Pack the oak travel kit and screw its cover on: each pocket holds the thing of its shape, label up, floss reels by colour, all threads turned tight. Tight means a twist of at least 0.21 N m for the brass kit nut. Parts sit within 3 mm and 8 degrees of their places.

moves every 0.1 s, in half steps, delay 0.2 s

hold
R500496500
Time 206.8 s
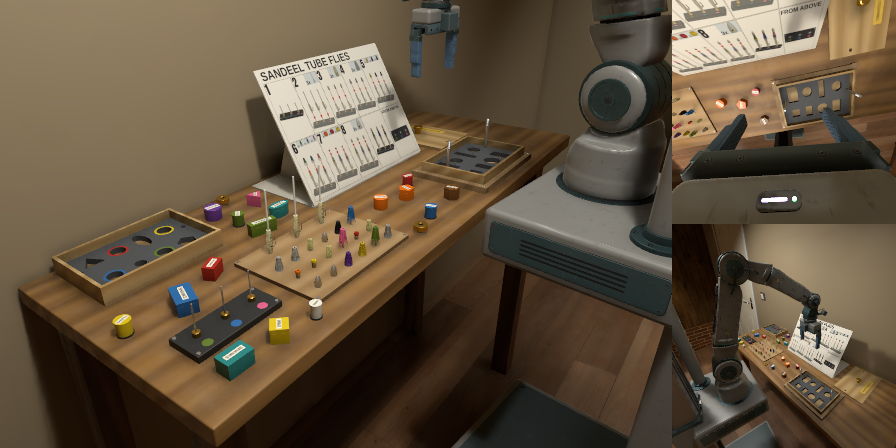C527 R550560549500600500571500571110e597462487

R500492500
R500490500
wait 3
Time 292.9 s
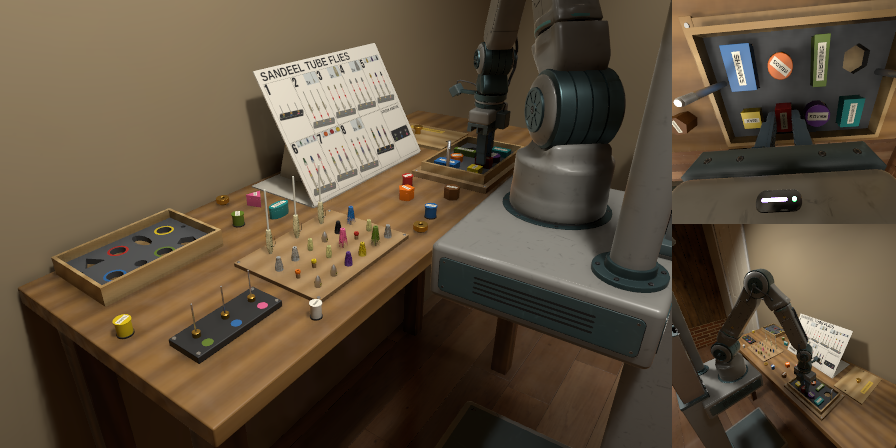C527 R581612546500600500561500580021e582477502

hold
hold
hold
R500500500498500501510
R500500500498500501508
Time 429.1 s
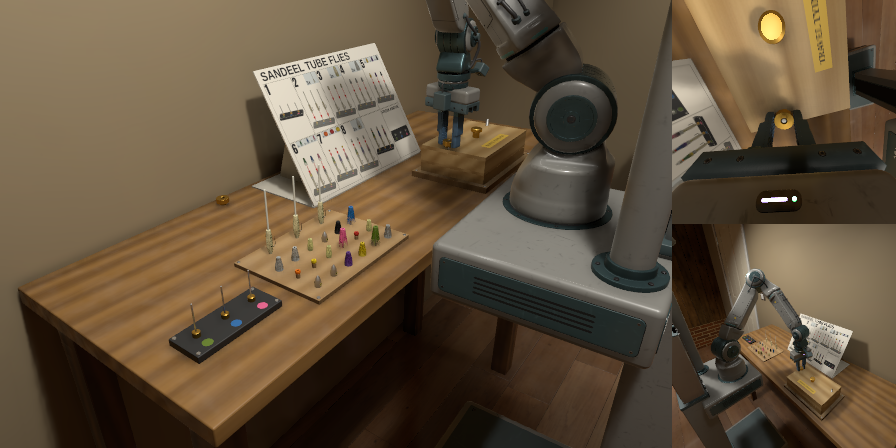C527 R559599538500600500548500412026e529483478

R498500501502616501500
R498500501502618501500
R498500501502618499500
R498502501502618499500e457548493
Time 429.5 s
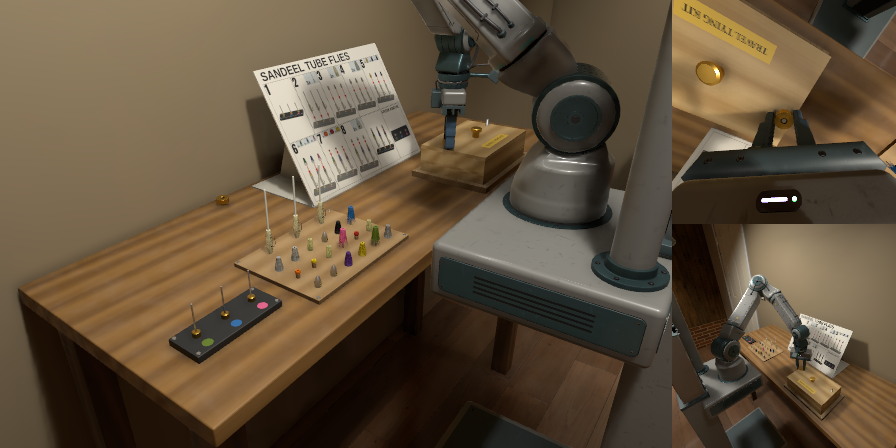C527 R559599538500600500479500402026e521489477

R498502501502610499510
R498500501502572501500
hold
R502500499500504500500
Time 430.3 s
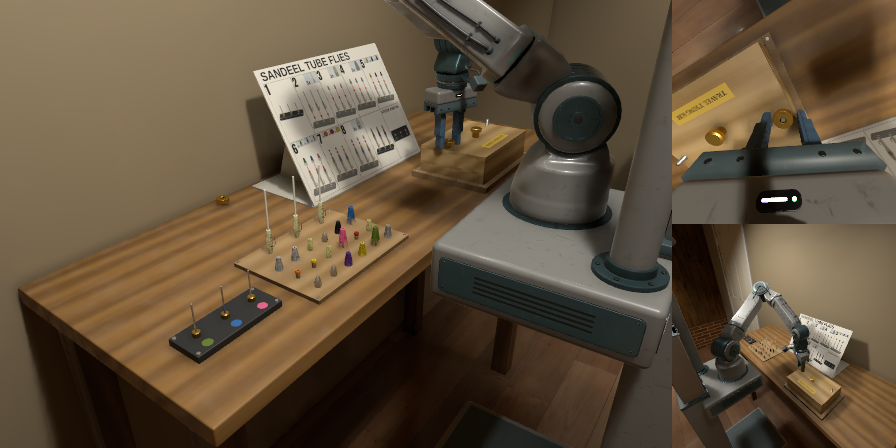C527 R558599538500600500415500447036e512499476

R502498499500382500500
R501500502499382498500
R500500500499382498500
R500500500499382498500e545462506
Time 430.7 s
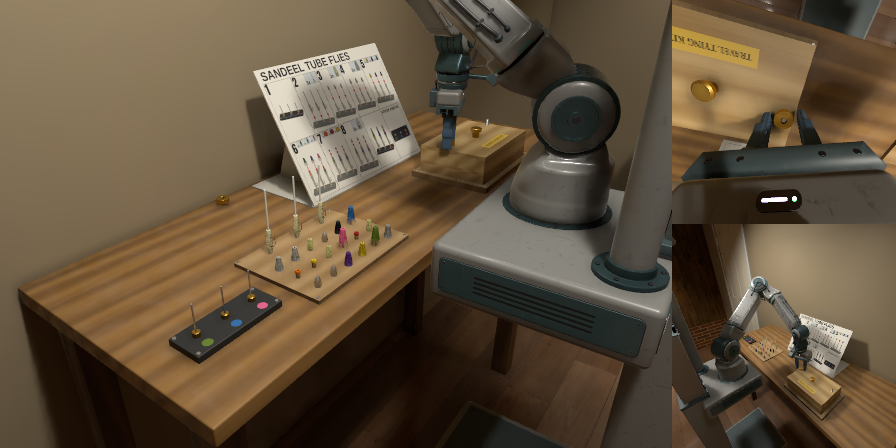C527 R558599538500600500477500403036e519492477

R500500500500382500500
R502498499498384501500
R502498499498384499500e548470510
R500500500499382498500
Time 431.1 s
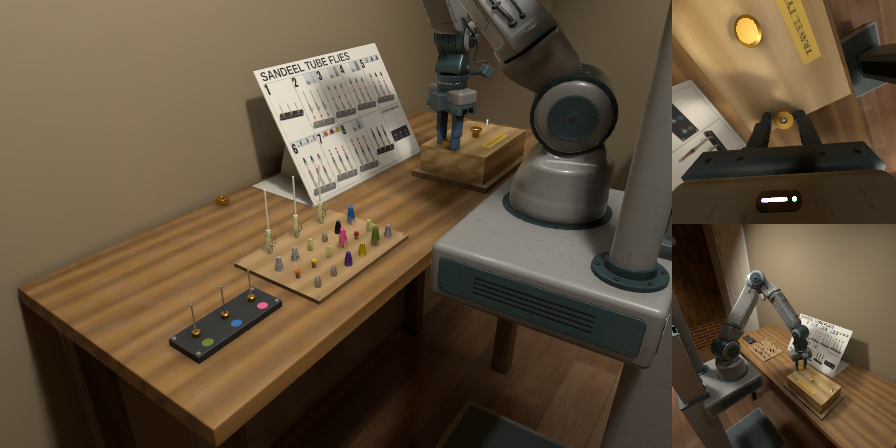C527 R558599538500600500564500423036e532481479

R498500501500382500500
R500498500500382500500e548476510
R502498501500384500500
R499500498499384498500
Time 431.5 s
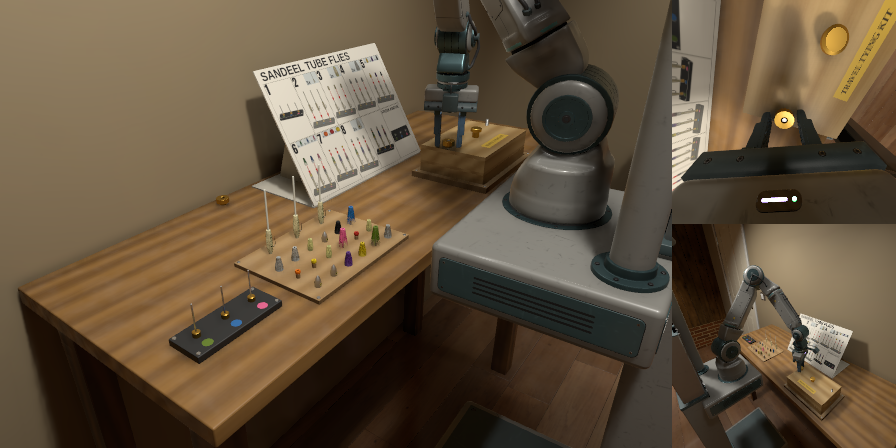C527 R558599538500600500599500485036e539477480

R500500500499384498500
R502500499499382498500
R500500500500382500500e538490508
R500500500498382501500
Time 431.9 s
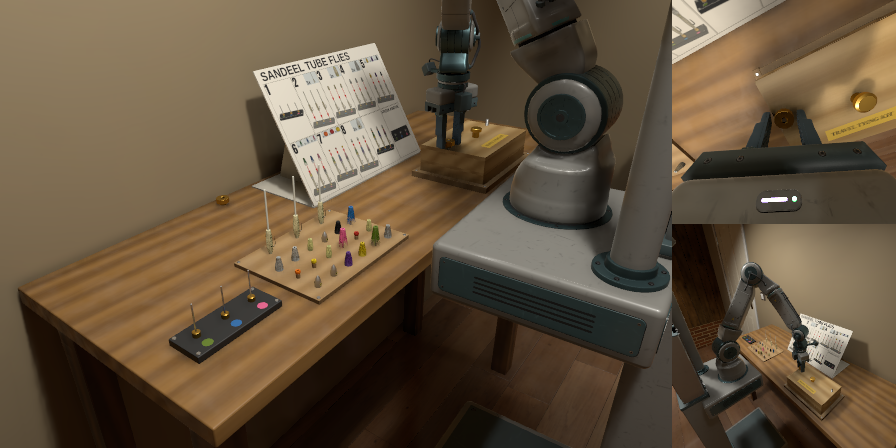C527 R559599538500600500571500570036e551472483

R500500500498382501500
R500500500500384500500
R502500499500384500500
R499500498500382500500
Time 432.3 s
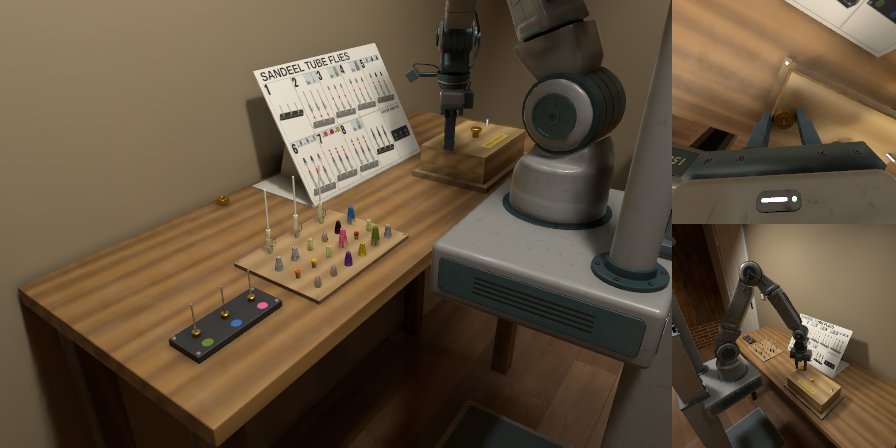C527 R559599538500600500507500600036e556471484

R500498500500382500500e528496505
R500498500500384500500
R500500500500390500500
R500500500500428500500
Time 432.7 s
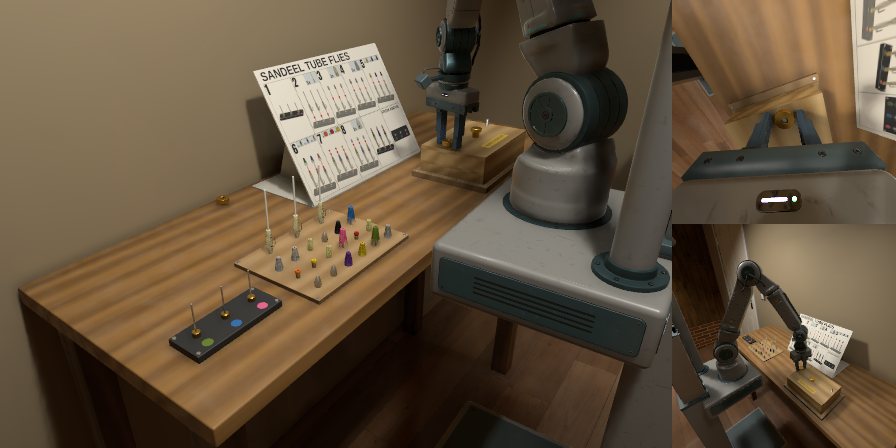C527 R559599538500600500431500573036e563470486

hold
R498500499500496500500
hold
hold
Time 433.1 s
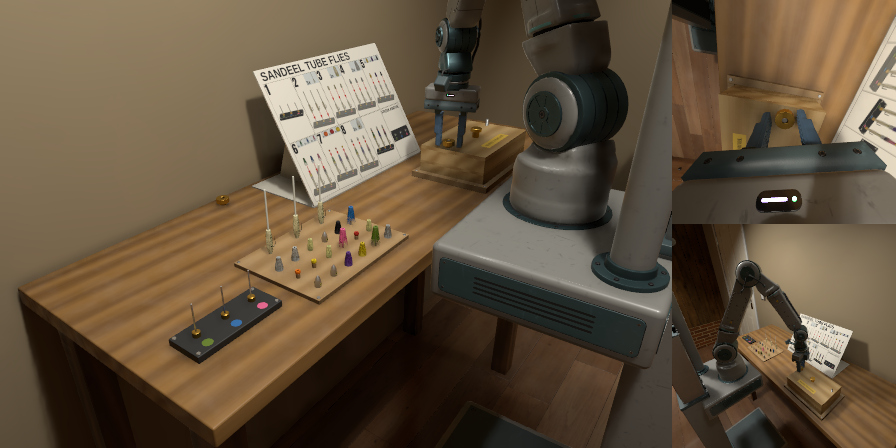C527 R559599538500600500407500538036e567469487

hold
R500500500500500500464
hold
hold
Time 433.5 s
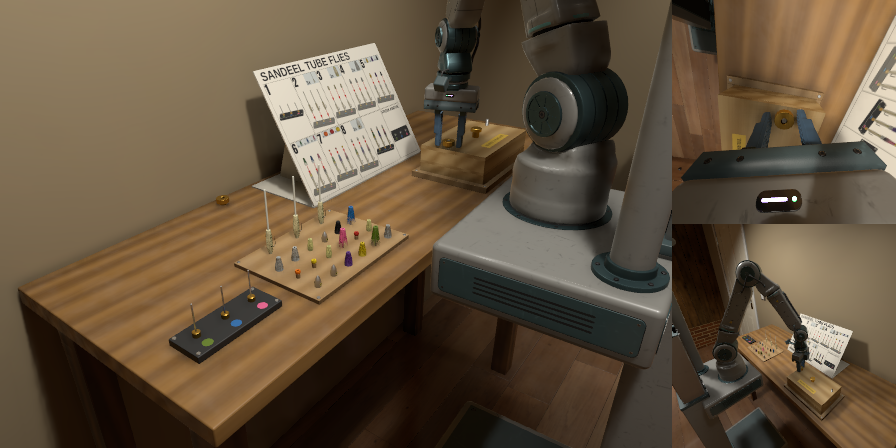C527 R559599538500600500407500538027e567469487

hold
R500500500500508500500
R500500500500546500500
R500500500500590500500
R501500502500614500500
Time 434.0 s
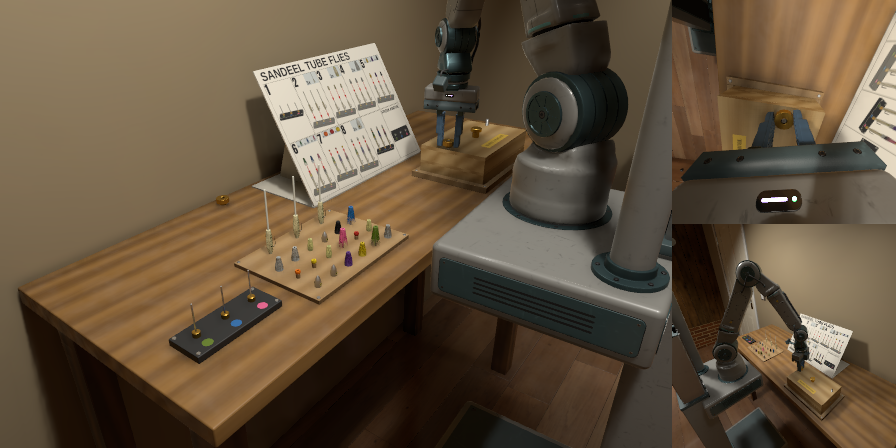C527 R559599538500600500409500542026e567469487

R500500500500618500500e464504491
R500500500500618500500
R500500500500618500500
R500500500500618500500
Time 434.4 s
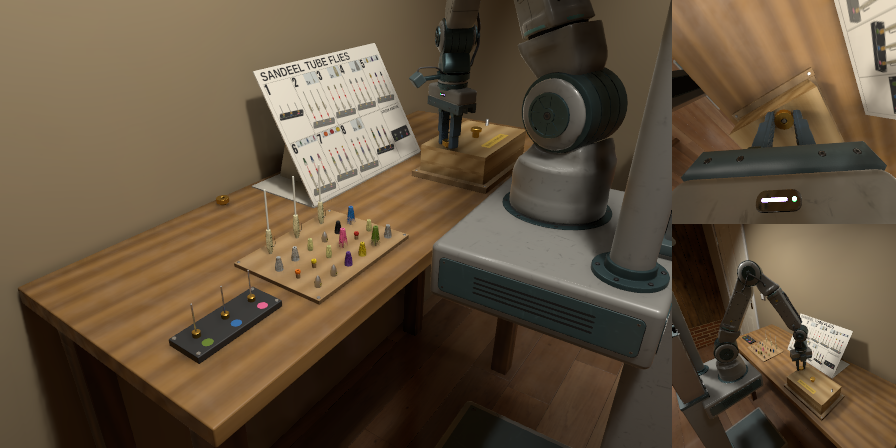C527 R559599538500600500475500597026e560470485

R500500500502618499500e460508490
R500500500502618499500
R500500500500618500500
R500500500500618500500
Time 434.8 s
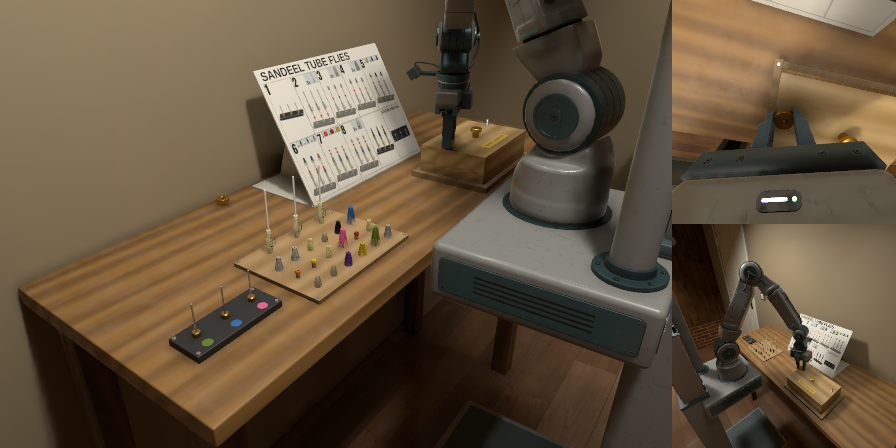C527 R558599538500600500555500584026e552472483

R500500500500618500500e453518488
R500500500502618499500
R499500498502618499500
R499500498500618500500e448522491
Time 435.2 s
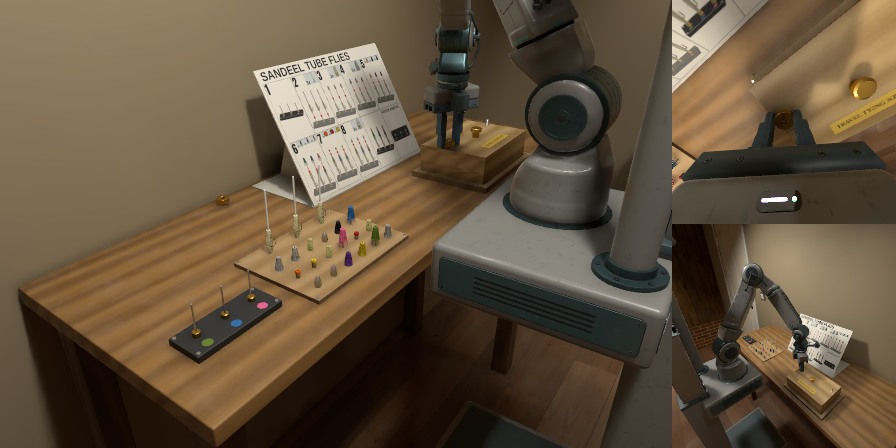C527 R559599538500600500597500526026e546474482

R499500498501618502500
R498500499501618502500
R498500499501618502500e445534490
R498500499501618502500
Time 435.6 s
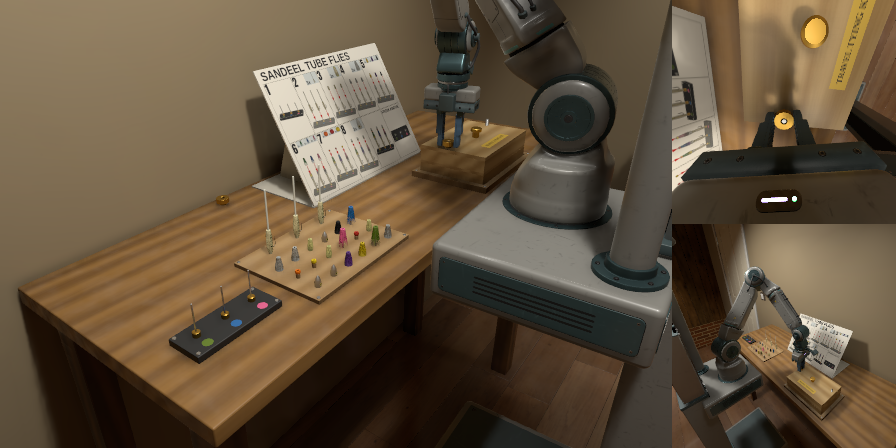C527 R559599538500600500584500446026e536479480

R498500501500618500500
R498500501500618500500
R496500501502618501500
R496500501502618501500e452546490
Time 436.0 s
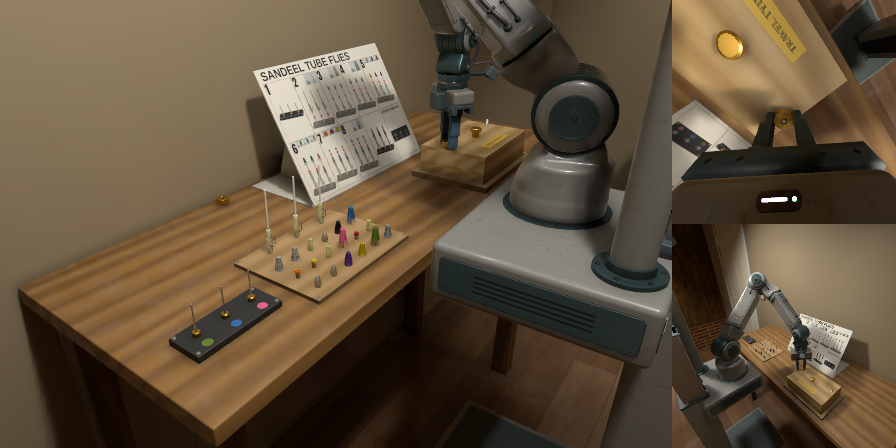C527 R559599538500600500517500401026e525486478

R496500501502618501500
R496500501502618499500
R497500503502610499510
R497500503502572499500
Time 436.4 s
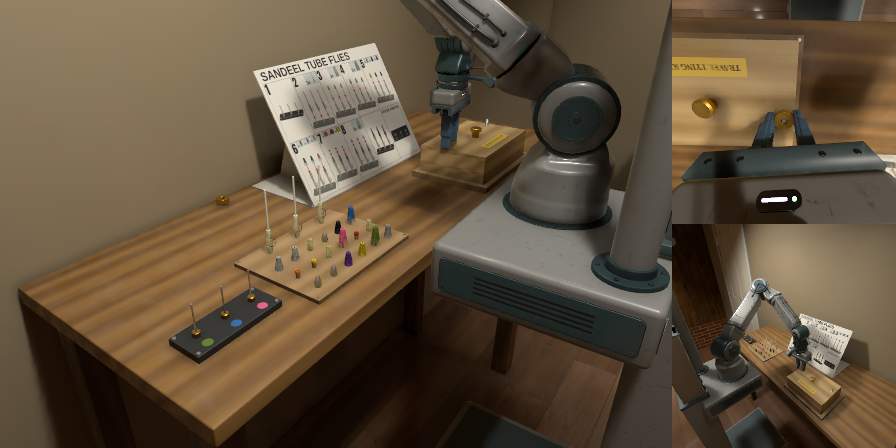C527 R559599538500600500439500421026e516495477

R497500503502530499500
hold
R502502499500492500500e498502501
R502502499500454500500e511488503
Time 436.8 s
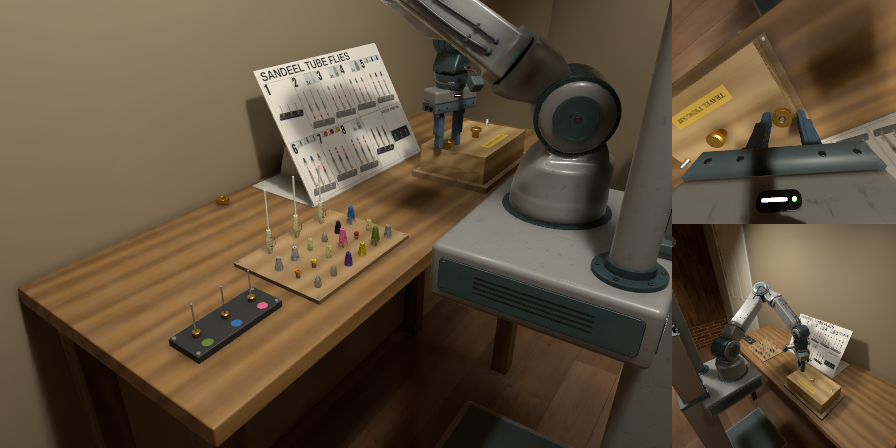C527 R558599538500600500411500454036e511500476

R502500499500412500500
R502498499498386501500
R502498499498382499500e541456505
R500500500499382498500
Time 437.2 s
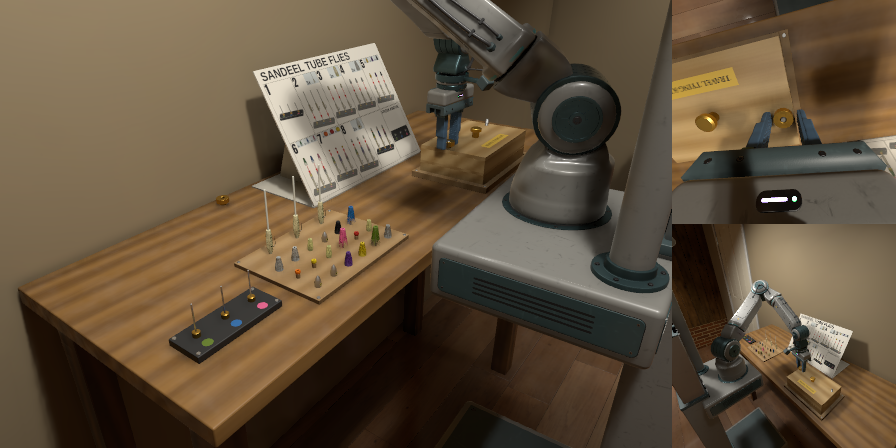C527 R558599538500600500437500423036e514497476

R499500498500382500500e543460505
R501500498500382500500
R500500500499382498500
R500500500499382498500
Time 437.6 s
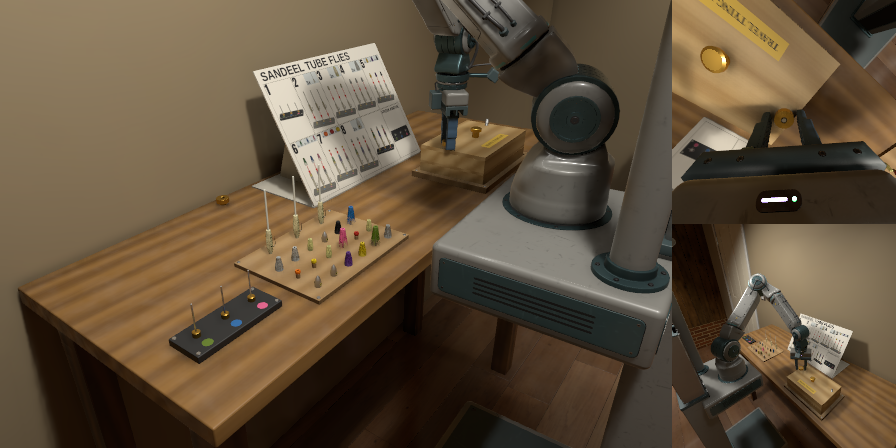C527 R558599538500600500515500401036e523488477

R501498502498380501500e551468511
R500498500498382501500
R500500500499382498500
R500500500499382498500
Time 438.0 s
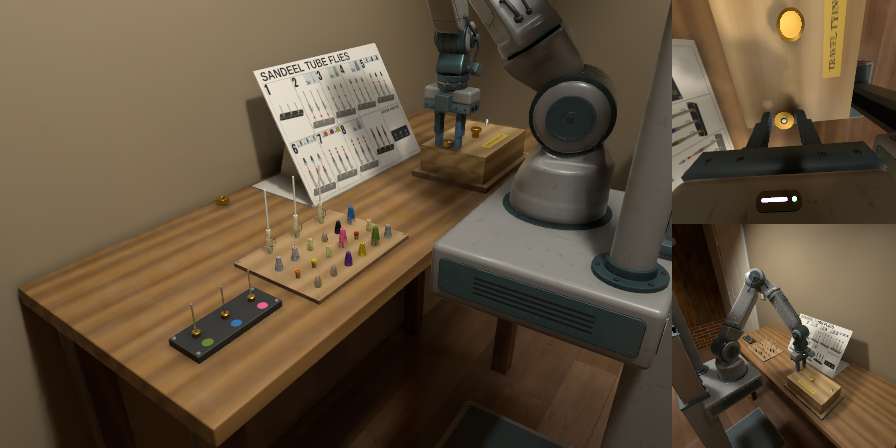C527 R558599538500600500588500453036e535479480

R500500500500382500500
R500498500500382500500e544480511
R501500498500382500500
R500500500499382498500
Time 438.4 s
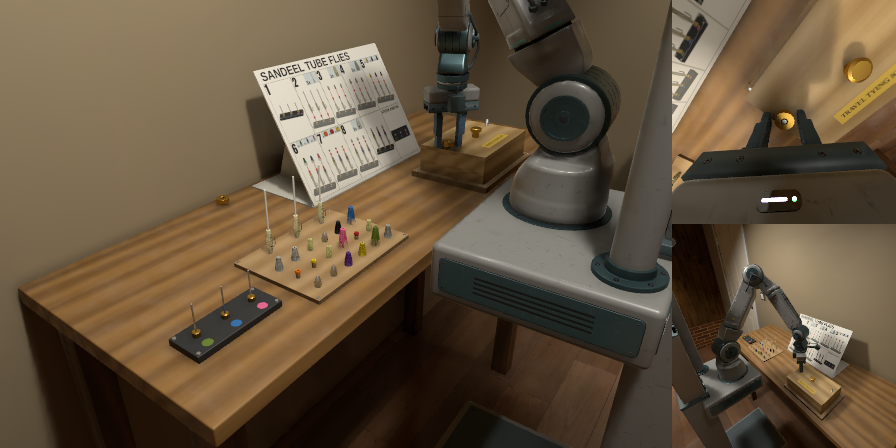C527 R558599538500600500594500534036e546474482

R501500502499382498500
R500498500500382500500
R500498500500382500500e535492507
R502500499500382500500
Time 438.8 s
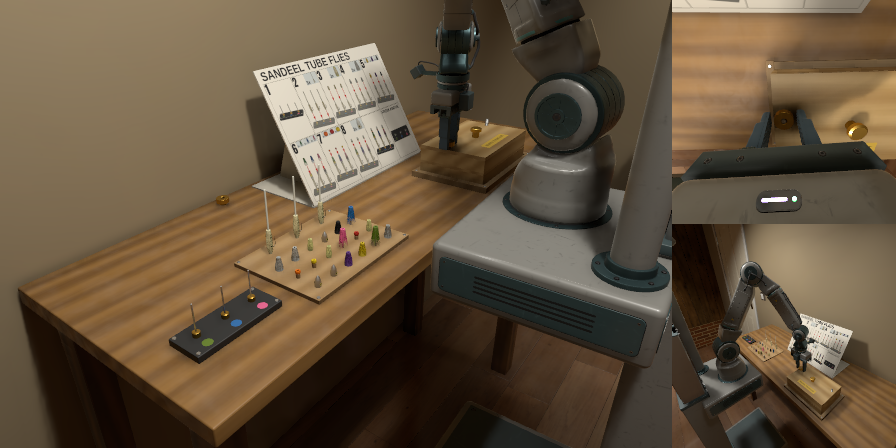C527 R558599538500600500547500588036e552472484

R500500500499382498500
R500500500499382498500
R500500500500382500500
R500500500500382500500
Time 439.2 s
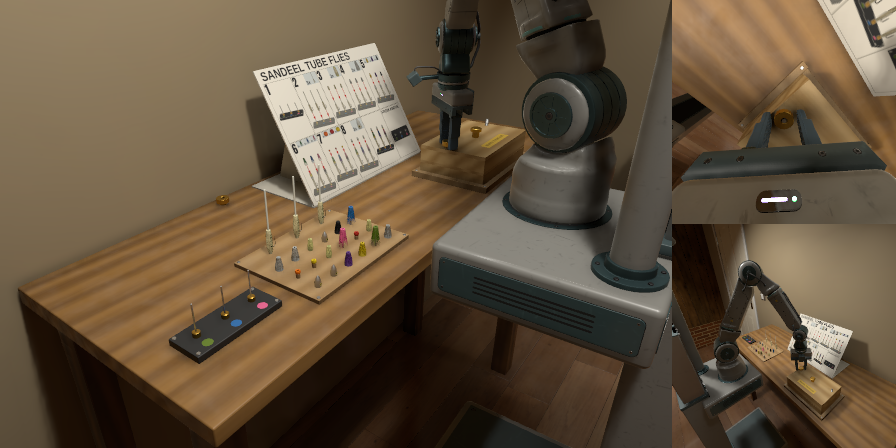C527 R559599538500600500467500594036e559470485

R499500498500390500500e526498505
R499500498500428500500
hold
R501498502500496500500
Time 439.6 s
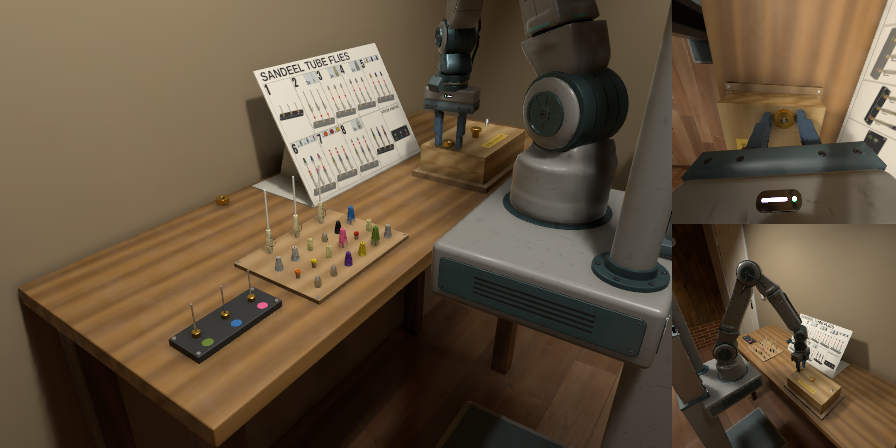C527 R559599538500600500410500543036e566469487

R500500500
R500500500
hold
hold
R498498501500500500464
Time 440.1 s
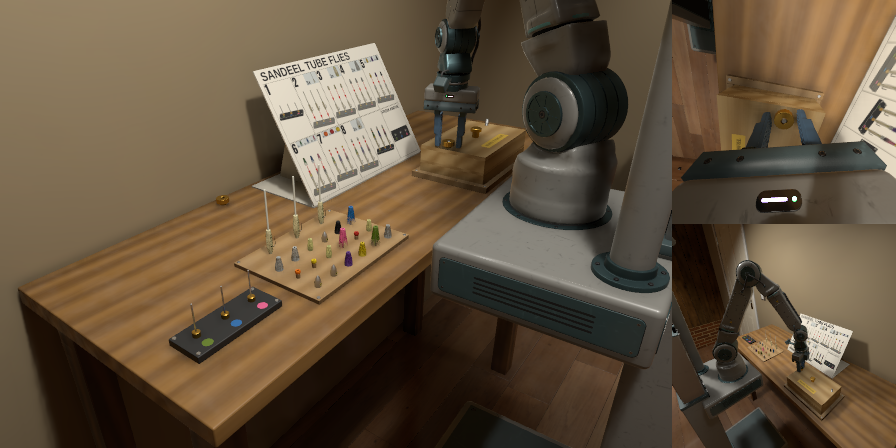C527 R559599538500600500408500538036e567469487

hold
hold
hold
R500500500500526500500
R500500500500572500500
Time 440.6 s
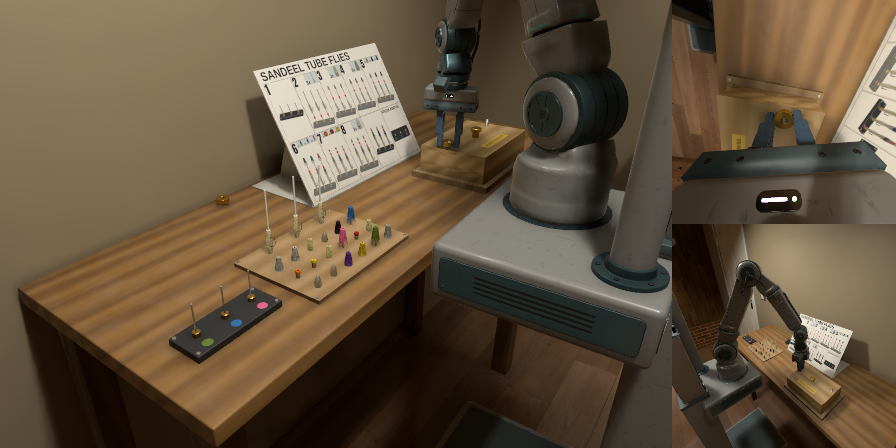C527 R559599538500600500408500538026e567469487

R500500500500608500500
R500500500500620500500
R500500500500622500500e462506492
R500500500501624502500
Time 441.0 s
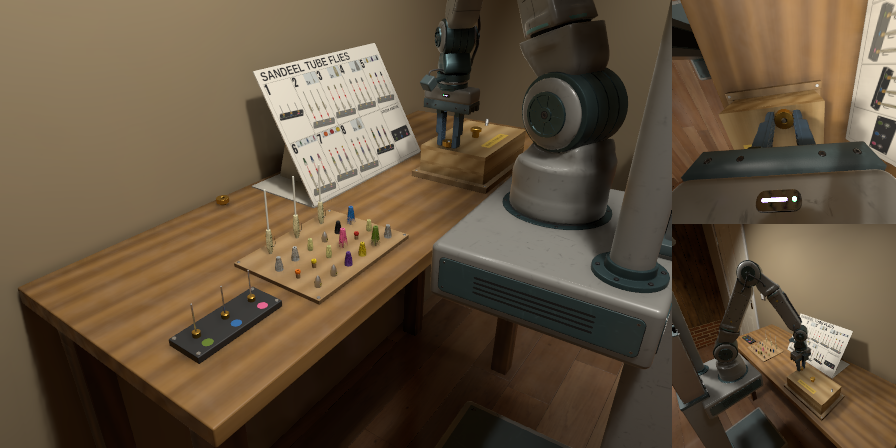C527 R559599538500600500431500573026e564470486

R500500500501624502500
R500500500500622500500
R500500500500622500500e456512489
R498500501500622500500
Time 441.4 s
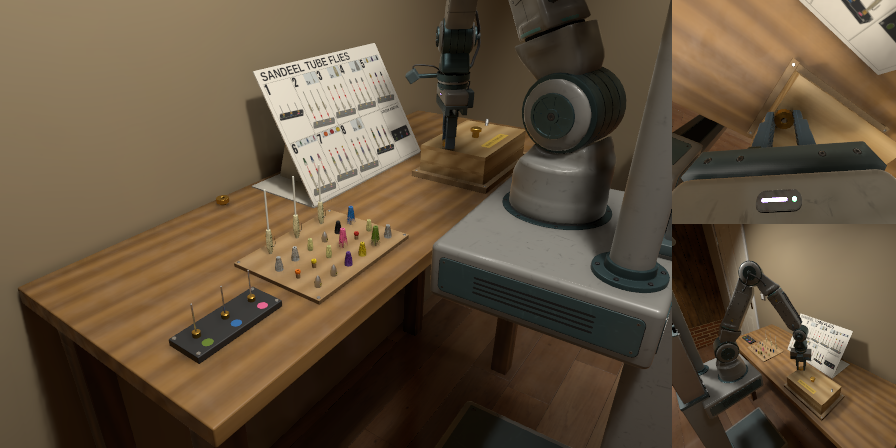C527 R559599538500600500521500598026e555471484

R498500501500622500500
R498500501500622500500
R498500501502622499500e449518489
R498500501502624499500
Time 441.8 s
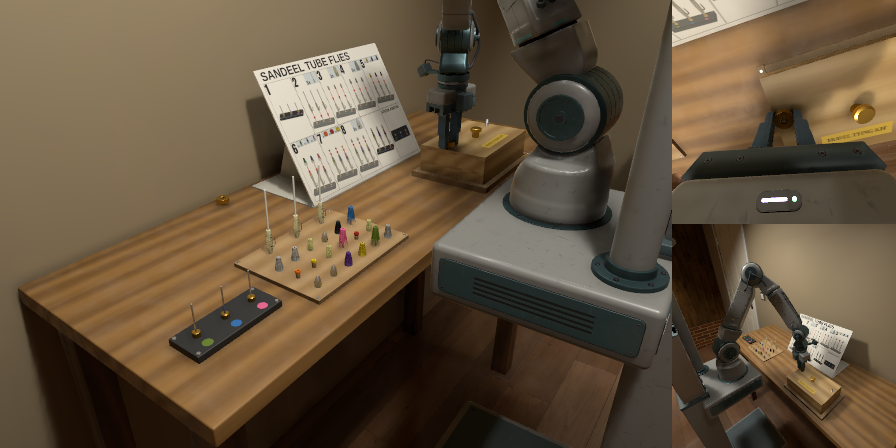C527 R559599538500600500588500548026e546474482

R498500501502624499500
R498500501501622502500e445530490
R498500501501622502500
R498500501502622499500
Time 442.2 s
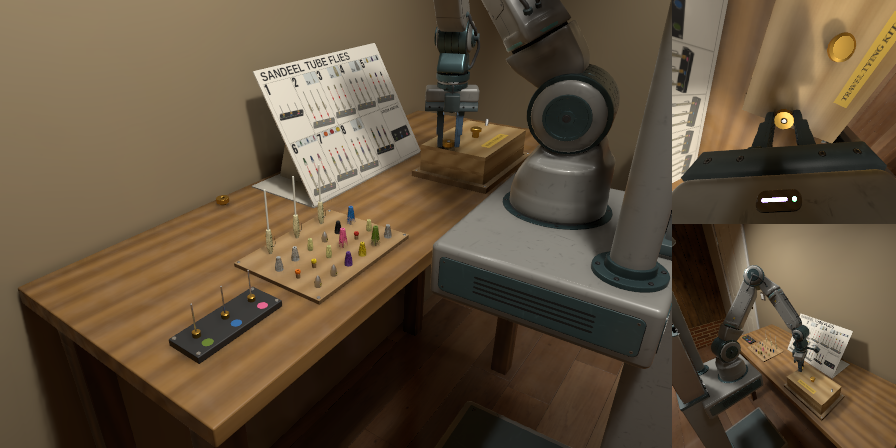C527 R559599538500600500597500474026e538477480

R498500501502622499500
R498500501502622501500
R498500501501622502500e448544493
R496500501502624501500
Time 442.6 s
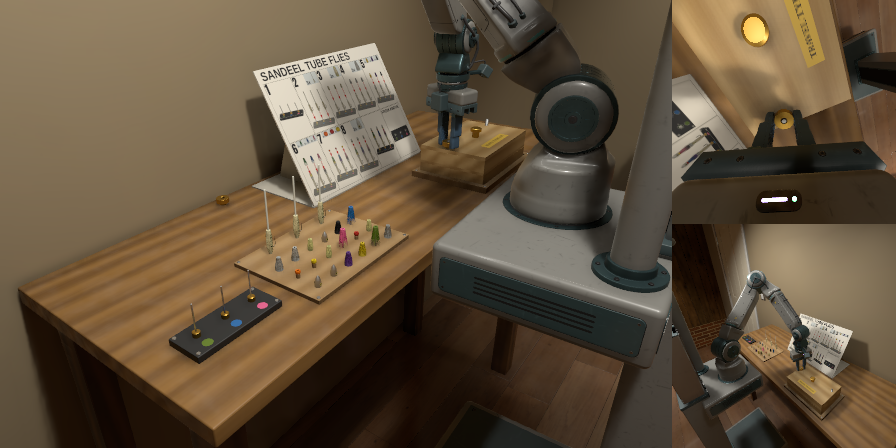C527 R559599538500600500543500410026e527484478

R496500501502624501500
R496502501502624501500
R498502501501610502500e460544496
R500502500500588500500
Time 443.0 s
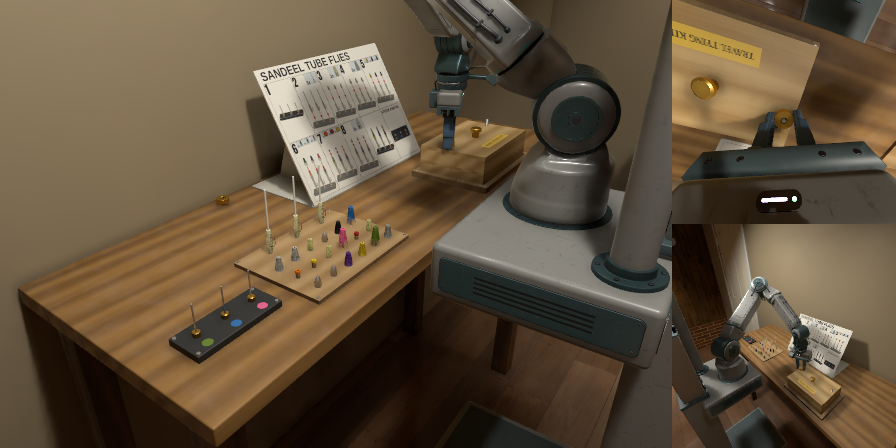C527 R558599538500600500451500413027e515495476

R501502496500558500500
R499502496500528500500
hold
hold
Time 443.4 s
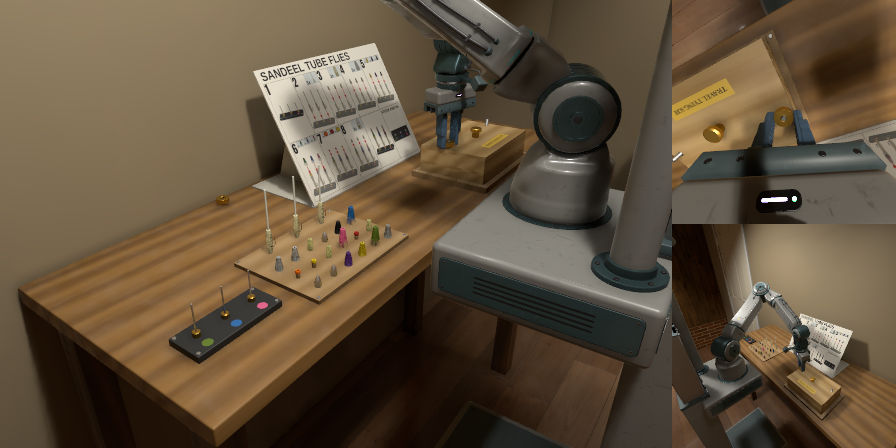C527 R558599539500600501413500450027e511500476

R499502496498502501510
hold
hold
hold
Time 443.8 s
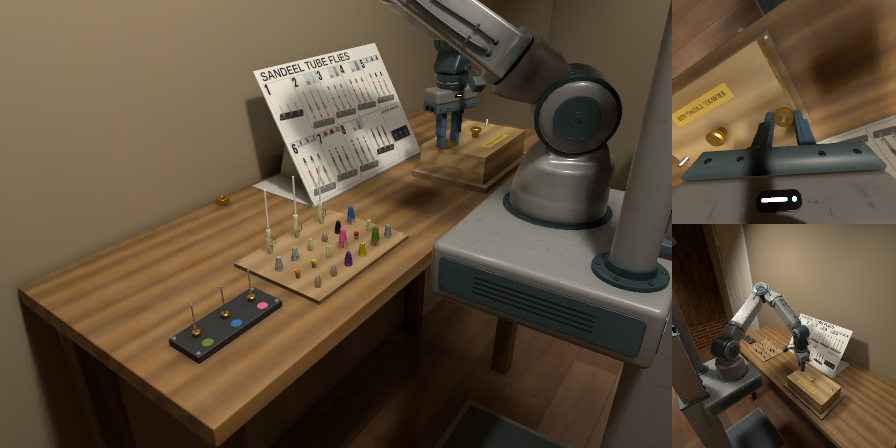C527 R558599539500600500413500451037e511501476

hold
hold
R500484500
R497466497500498500500
R485452481500488500500
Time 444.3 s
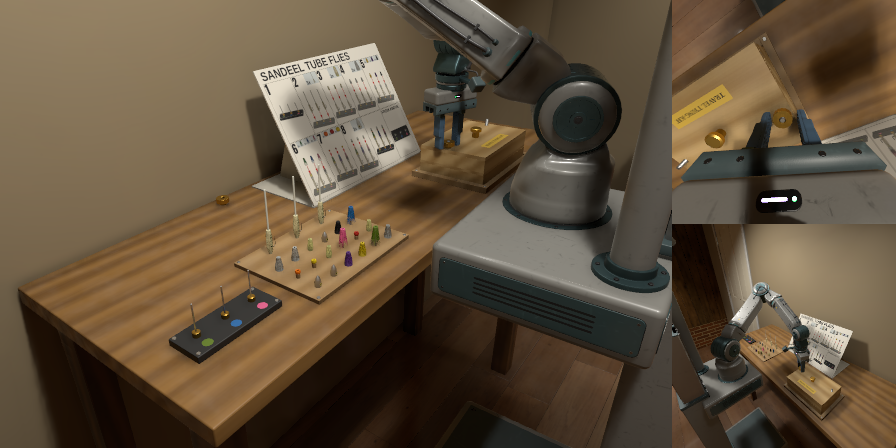C527 R558599538500600500412500452036e511501476

R467450463498474499507
R444456447495454497500
R427466437495438495500e499472397
R417474431494430493500
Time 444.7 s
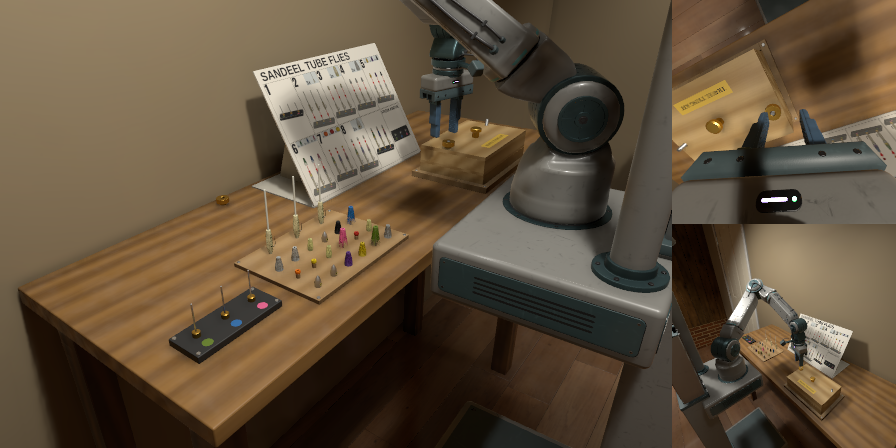C527 R552589532501600499422500437043e512493463

R413480432496426493500
R410484437496424493500
R408488442496422493500
R403490448495422491500
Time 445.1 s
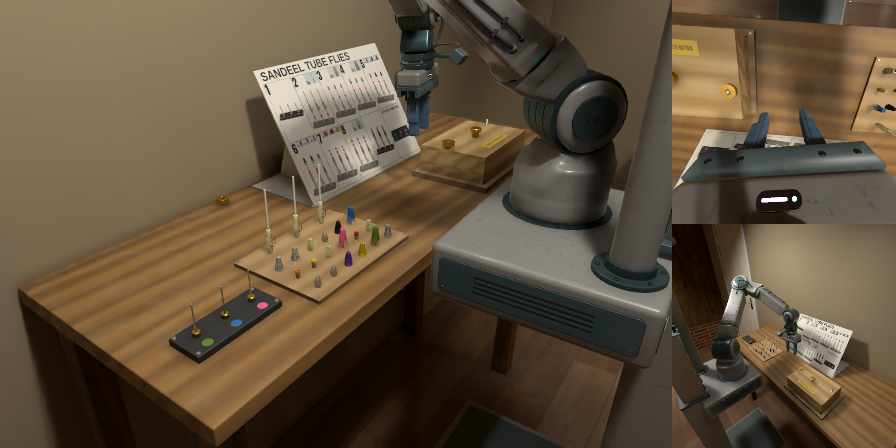C527 R537585520506600498457501410043e513490446

R400492453497420490500
R400496459500420492500e511504443
R397498464502420491500
R393502471504422493500
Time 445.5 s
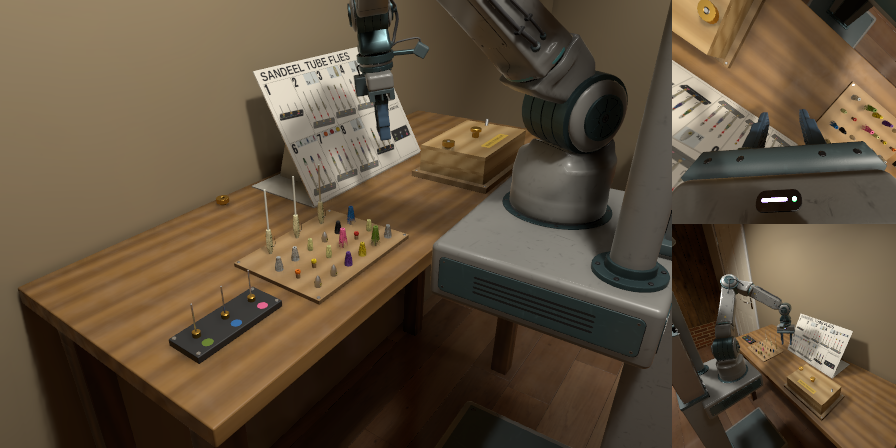C527 R515583508513599503519500402043e518488427

R390502478504422493500
R392506484504422493500
R389510489505422495500
R387514495507424496500
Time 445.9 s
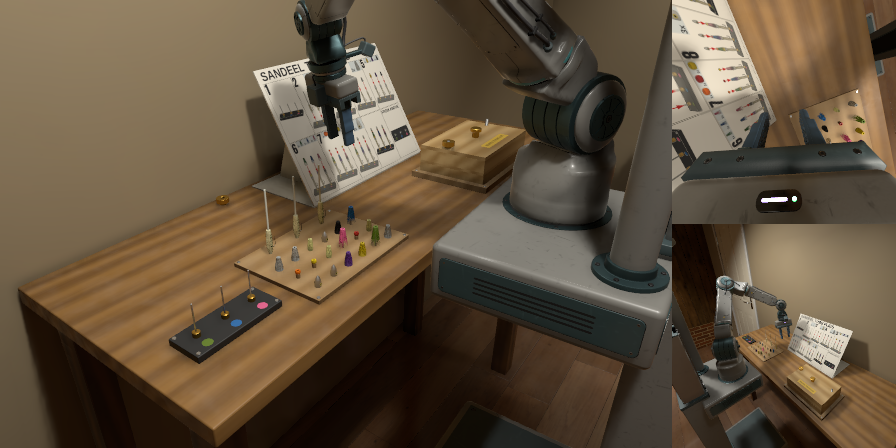C527 R496583503515598512563500422043e518489422

R387516502507426496500
R386520508507426496500e471526516
R387522512508428498500e469528523
R389526520508430500500e469528531
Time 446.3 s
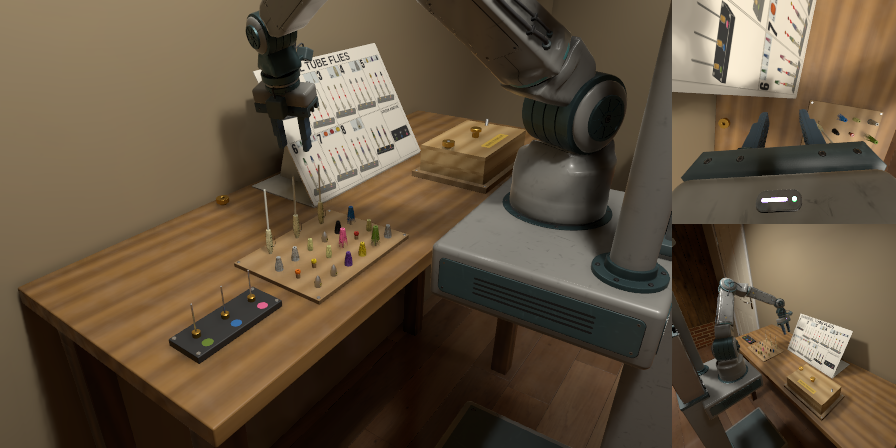C527 R470587502508597524596499472043e513494424

R391530525509430502500
R394538531507432502500
R401546533507436502500
R419556530505448505500
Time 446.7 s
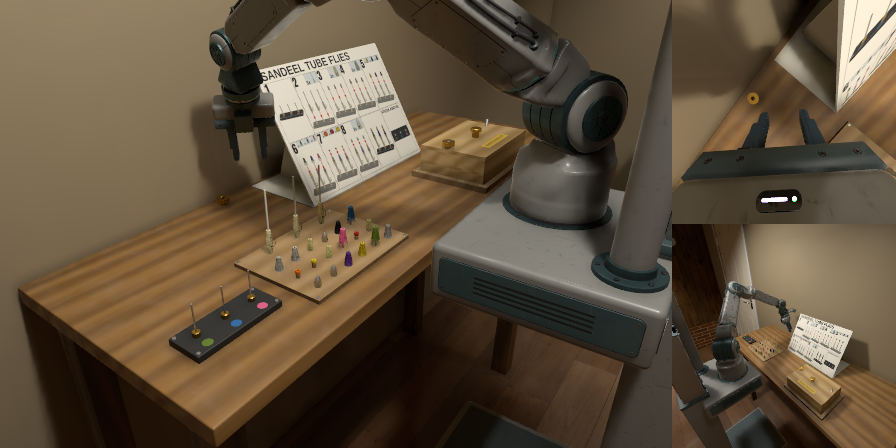C527 R450592506496595530599499515043e509499429

R442564524505462505500
R469562517503478503500
R488554509501490502500
R499538504
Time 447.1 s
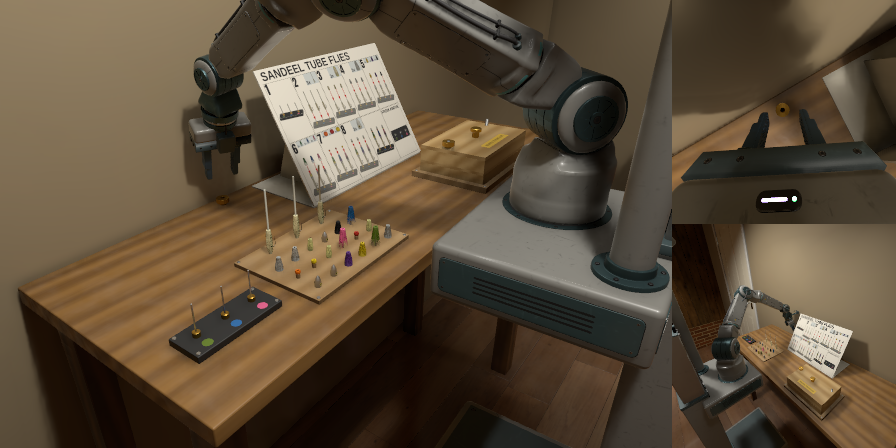C527 R435603510484594530588499547043e502506440

R501524502
hold
R500504500
hold
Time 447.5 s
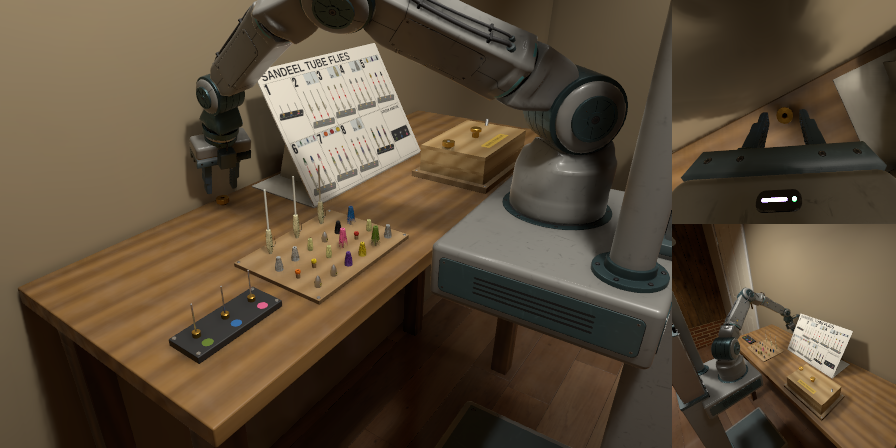C527 R434610511483594530587500549043e500510443

hold
R502510499
R503520497
R503526497
R503526497
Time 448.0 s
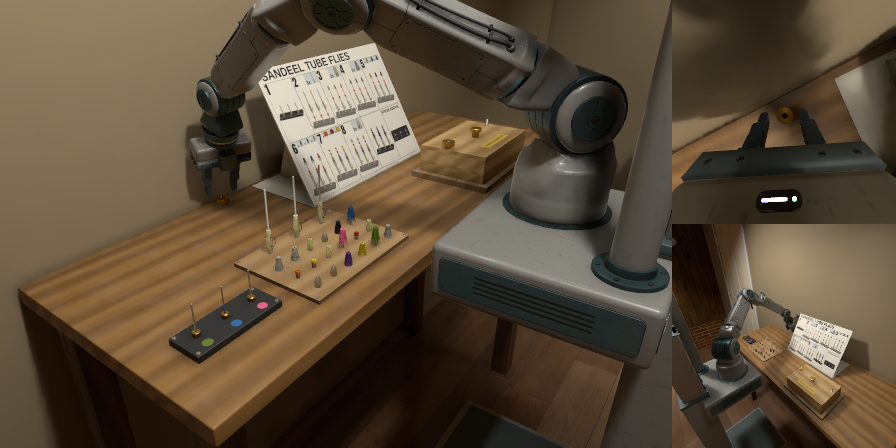C527 R435612511483594530587500549043e500510443

R502520499
R500512500
R500506500
hold
